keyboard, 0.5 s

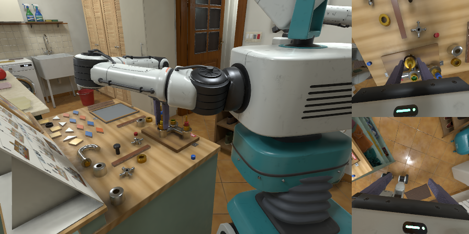R 456 221 852, 0 100 0, 98 0 18, 128. L -69 401 788, 0 100 0, -64 0 77, 46. Base. Camera 481, -1 42 91, 100 2 0

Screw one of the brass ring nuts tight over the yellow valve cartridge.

L> x21
